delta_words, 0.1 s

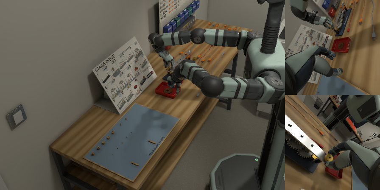R 91 1101 1677, 1 100 0, 75 -1 -66, 21, tips 10 22 105, 20 56 105, 6 55 106, -8 36 47. L 107 1064 1397, 0 100 0, 37 0 -93, 40, tips 13 -13 105, 20 -65 105, 6 -66 106, -9 -34 55. Base. Camera 1203, -4 62 79, 100 7 0

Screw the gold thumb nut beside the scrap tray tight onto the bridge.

R down 1 away 1 ccw 23 open 4t501498500i500503500m500504500r500500500 L away 1 open 1t500501500i500500500m500500500r500500500 B500500500
